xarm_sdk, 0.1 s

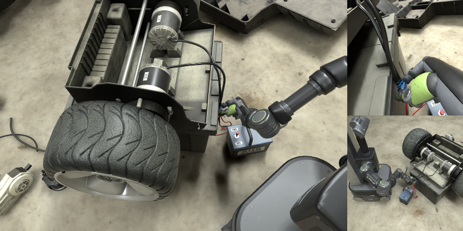R 489 -75 254, 62 52 -59, 40 -86 -33, 8, tips 15 32 114, 21 62 112, 7 51 61, -12 48 55, -26 45 51. Camera 172 295 1119, 42 -23 -88, -63 -77 -10
arm.set_servo_cartesian([488.8, -75.0, 253.6, -150.4, -47.4, 2.1])
arm.set_gripper_position(83)
arm.move_thumb(14.8, 32.1, 114.1)
arm.move_index(21.4, 62.4, 112.3)
arm.move_middle(6.7, 50.5, 61.4)
arm.move_ring(-11.8, 47.9, 54.9)
arm.move_little(-25.9, 45.2, 51.2)

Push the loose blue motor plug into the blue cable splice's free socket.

arm.set_servo_cartesian([489.0, -75.4, 254.8, -150.4, -47.5, 2.1])
arm.set_gripper_position(0)
arm.move_thumb(21.5, 58.1, 104.0)
arm.move_index(22.3, 46.3, 106.9)
arm.move_middle(6.8, 50.6, 61.4)
arm.move_ring(-11.8, 47.5, 55.0)
arm.move_little(-25.7, 45.2, 51.2)
